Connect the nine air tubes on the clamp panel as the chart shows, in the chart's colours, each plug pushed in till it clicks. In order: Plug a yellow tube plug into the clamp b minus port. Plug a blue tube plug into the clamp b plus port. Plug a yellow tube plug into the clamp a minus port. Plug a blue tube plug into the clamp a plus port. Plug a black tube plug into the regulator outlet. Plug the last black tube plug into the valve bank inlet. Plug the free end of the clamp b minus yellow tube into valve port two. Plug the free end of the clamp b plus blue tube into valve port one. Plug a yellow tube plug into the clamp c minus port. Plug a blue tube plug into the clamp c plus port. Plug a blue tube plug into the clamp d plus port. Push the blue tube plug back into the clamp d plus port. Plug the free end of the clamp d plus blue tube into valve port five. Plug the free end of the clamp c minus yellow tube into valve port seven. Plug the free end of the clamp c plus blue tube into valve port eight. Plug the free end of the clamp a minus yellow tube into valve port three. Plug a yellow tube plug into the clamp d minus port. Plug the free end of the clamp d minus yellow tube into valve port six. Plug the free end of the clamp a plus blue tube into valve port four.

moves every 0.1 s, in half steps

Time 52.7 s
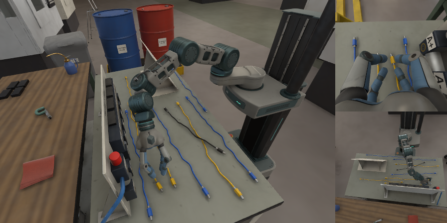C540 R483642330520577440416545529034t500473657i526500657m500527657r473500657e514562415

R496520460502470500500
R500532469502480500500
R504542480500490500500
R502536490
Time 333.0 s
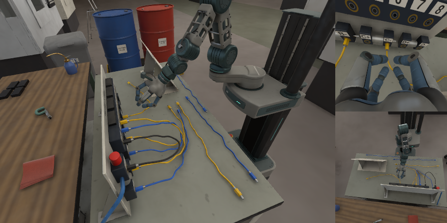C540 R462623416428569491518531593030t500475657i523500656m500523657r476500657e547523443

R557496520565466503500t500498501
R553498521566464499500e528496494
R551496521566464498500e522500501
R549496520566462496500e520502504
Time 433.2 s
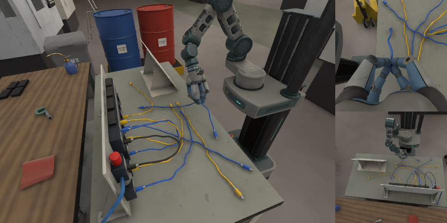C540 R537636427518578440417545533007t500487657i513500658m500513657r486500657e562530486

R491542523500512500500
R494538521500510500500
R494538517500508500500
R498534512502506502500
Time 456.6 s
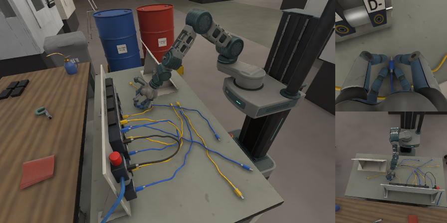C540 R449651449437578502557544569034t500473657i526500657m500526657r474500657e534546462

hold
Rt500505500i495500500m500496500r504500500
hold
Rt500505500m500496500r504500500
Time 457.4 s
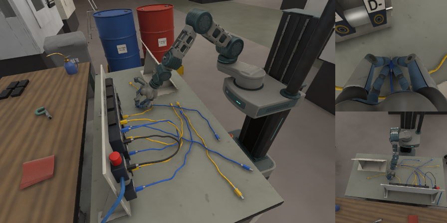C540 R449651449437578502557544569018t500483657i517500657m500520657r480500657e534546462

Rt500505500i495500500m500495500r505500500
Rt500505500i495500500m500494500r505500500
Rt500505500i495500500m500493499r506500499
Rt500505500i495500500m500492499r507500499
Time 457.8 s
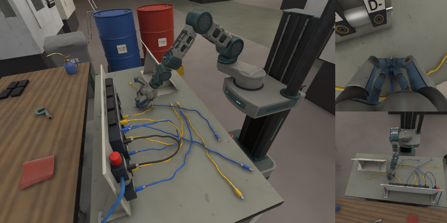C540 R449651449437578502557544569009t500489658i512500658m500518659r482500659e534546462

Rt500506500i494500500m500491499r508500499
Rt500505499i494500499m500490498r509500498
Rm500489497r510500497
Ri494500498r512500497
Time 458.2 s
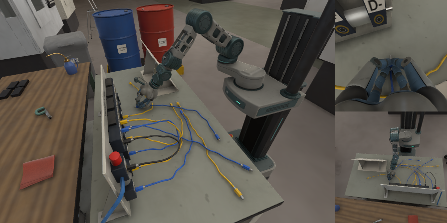C540 R449651449437578502557544569007t500491659i511500660m500516661r483500661e534546462

R500502500t500507497i491500496m500487494r512500495
Rt500510495i486500493m500482491r516500492
Ri487500493m500485492r513500492
R500502500t500510495i486500493m500485492r514500492
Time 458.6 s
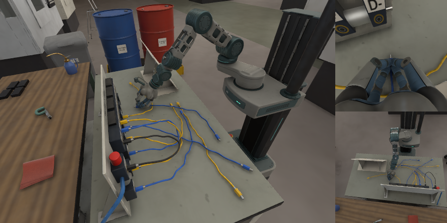C540 R449651449437578502557544569003t500491659i510500659m500514660r485500660e534546462

R500504500t500511495i485500492m500483491r516500492
Rt500511494i484500491m500482490r517500491
R500504500t500512494i483500491m500481490r518500491
R500506500
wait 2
Ri483500490
R500504500
hold
R500500500
R500494500
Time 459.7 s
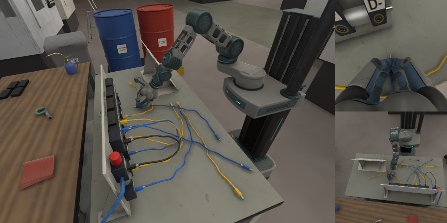C540 R449651449437578502557544569003t500492659i510500659m500514660r485500660e534546462

R500488500
R500484500
R500486500
hold
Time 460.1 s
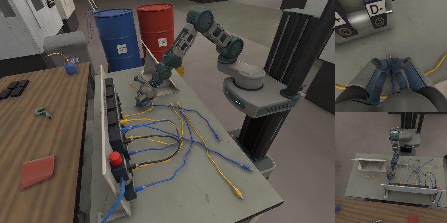C540 R449649449437578502557544569003t500492659i510500659m500514660r485500660e535545463

hold
hold
hold
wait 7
R502476498t500514492i479500488m500478487r522500488
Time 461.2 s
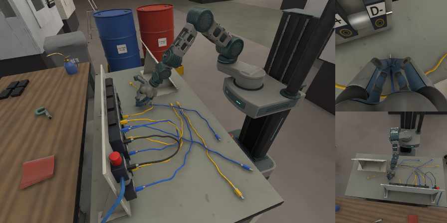C540 R449648449437578502557544569003t500492659i510500659m500514660r485500660e536545463

R506452493500496500500t500522486i468500478m500466477r533500478
R518440475498486498500t500529479i459500467m500457466r542500467
R522444454499474496500r543500467
R505452440501468496500i459500467
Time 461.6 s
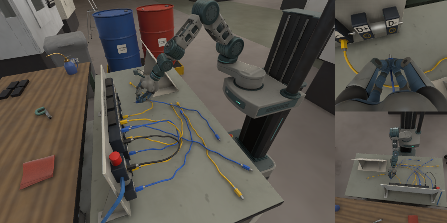C540 R453636442439579494549544576001t500494658i510500659m500513660r485500660e542538465

R479462432501468494500
R452472435501470494500i459500466r539500468
R443482443501476496500t500527480m500463469r538500469
R457498462498484498500e465524491
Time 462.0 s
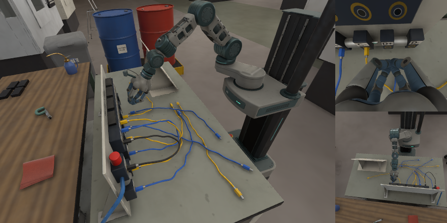C540 R443631429444581483534541584000t500493658i510500659m500508658r489500658e537538463

R477512481e478524495
R491514496500498500500
R495510497500498502500
R496506497
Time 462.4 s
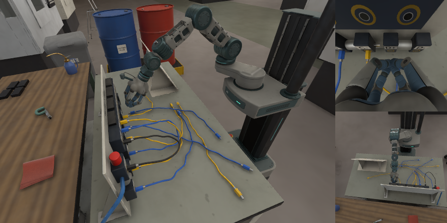C540 R441634427444581482532541585000t500493658i510500659m500508658r489500658e534542463

hold
hold
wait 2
R522502513500500502500t500523483i463500471m500467473r534500473
R543504527499502504500t500506493i482500486m500485488r516500487
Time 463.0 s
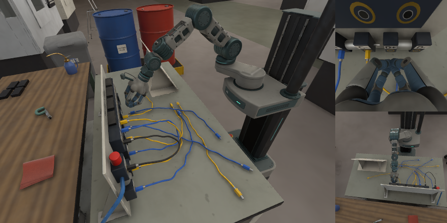C540 R441634427444581482532542585000t500493658i510500659m500508658r489500658e535541463

R555504538498504508500t500488499i507500496m500509498r493500497
R557506539496504507500t500486499i516500499m500518500r485500500
R558506537496502507500t500483502
R558504535499502506500
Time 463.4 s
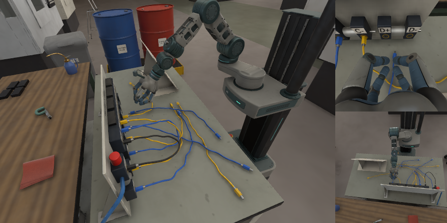C540 R453635435439577482532545583019t500481656i519500657m500519656r480500656e544537468

R551504531499502506500
R538504524499502504500
R523504517
R512502509
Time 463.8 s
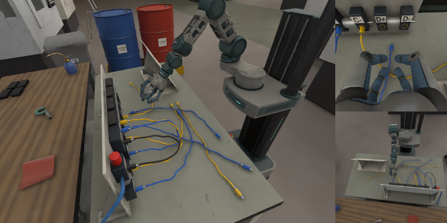C540 R462636441436575482531547583034t500474658i526500658m500526657r474500658e550534471

R505500503500500500500
R504500501
hold
hold
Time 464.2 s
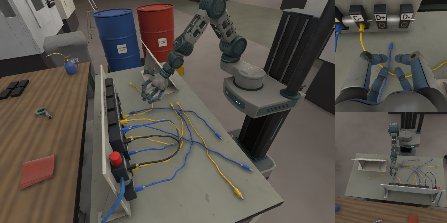C540 R464636442436575482531547583034t500474658i526500658m500527657r474500658e550534472

hold
R473508492500504498500
R446516485500508498500
R425524476501512496500e445538468
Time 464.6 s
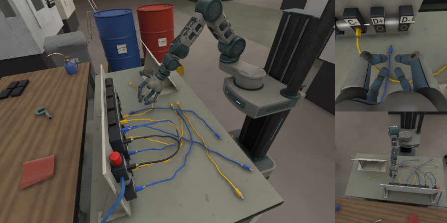C540 R456638440436576484535546582034t500474658i526500658m500527657r474500658e546536469

R423526476501514494500e444544466
R429526479501512496500
R439530481500510498500
R459534489500506498500
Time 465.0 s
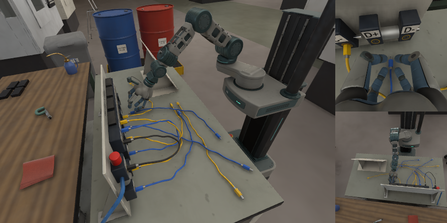C540 R442644435438578490543545579034t500474658i526500658m500527657r474500658e534545463

R479538494
R490532498
R496524499
R500512500
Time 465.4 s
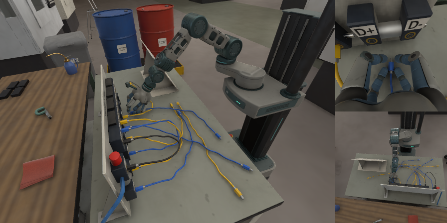C540 R440651435438578490543544578034t500474658i526500658m500527657r474500658e529550460

hold
hold
hold
Rt500505500i494500500m500495500r505500500
hold
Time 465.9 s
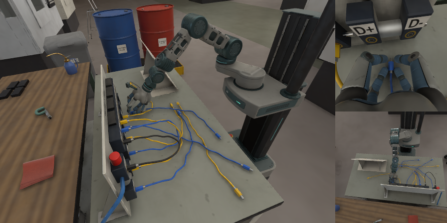C540 R441651435438578490543544578029t500476658i523500658m500524657r476500658e529550460

Rt500505500i494500500r505500500
Rt500505500i494500500m500495500r506500500
Rt500505500i494500500m500495500r505500500
Rt500505500i494500500m500495500r506500500
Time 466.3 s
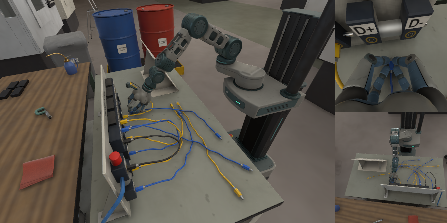C540 R441651435438578490543544578018t500483658i516500658m500520658r481500658e529550460

Rt500505500i494500500m500495500r506500500
Rt500505500i494500500m500494500r507500499
Rt500506500i494500500m500493499r508500499
Rt500506499i494500499m500491498r509500498
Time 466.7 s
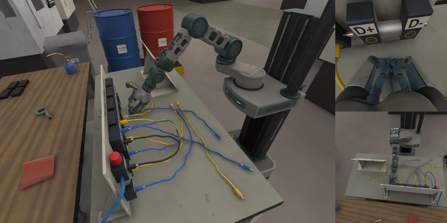C540 R441651435438578490543544578011t500488658i511500659m500518659r485500660e529550460

Rt500506499m500490498r510500498
Rt500504499i497500499m500496498r505500498
Rt500505497i492500496m500491495r510500495
R500502500t500508495i488500493m500487492r514500491
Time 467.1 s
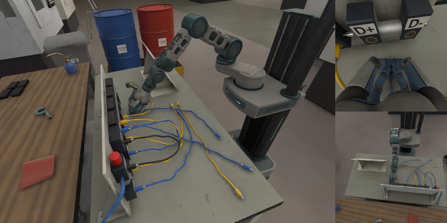C540 R441651435438578490543544578008t500489658i510500659m500516659r486500660e529550460

Rt500509494i485500491m500483491r517500490
R500502500t500509495
R500504500
hold
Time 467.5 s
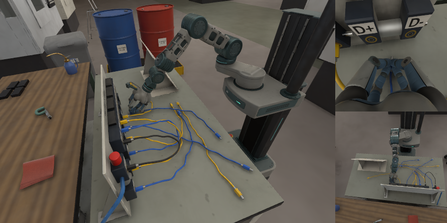C540 R441651435438578490543545578007t500490657i509500658m500516659r486500659e529550460

R500504500
R500506500m500484492
hold
R500506500
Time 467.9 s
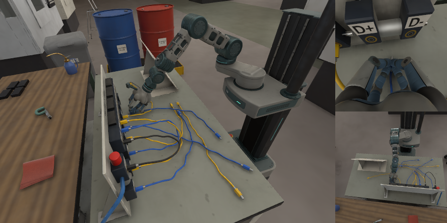C540 R441651435438578490543545578007t500490657i509500658m500516659r486500659e529550460

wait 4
R500504500
R500500500
R500498500
R500494500
R500492500
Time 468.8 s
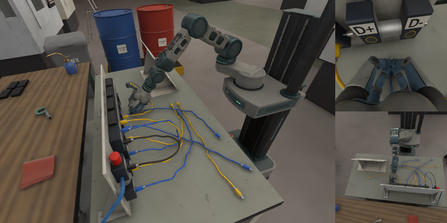C540 R441651435438578490543544578007t500490657i509500658m500516659r486500659e529550460

hold
hold
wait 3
R498498500t500515491i477500485m500475485r526500484
Rt500523485i466500474m500463474r537500473
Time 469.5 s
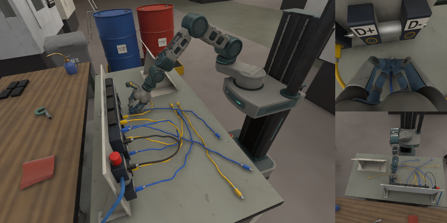C540 R440650435438578490543544578006t500490657i508500657m500516659r486500659e529550460

R500496500t500526482i463500469m500459469r541500468
Ri463500470
R500498500r541500468
R500498500t500525483
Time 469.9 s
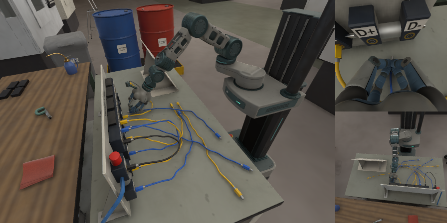C540 R440650435438578490543544578005t500491657i507500657m500515659r487500659e530549460

R500496500
hold
hold
R500500500
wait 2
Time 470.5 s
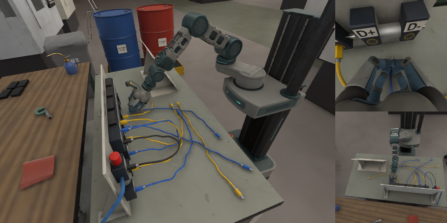C540 R440649435438578490543544578005t500491657i507500657m500515659r487500659e530549461

R504474499
R513448499500498500500
R538436496500492498500
R555442489501484494500
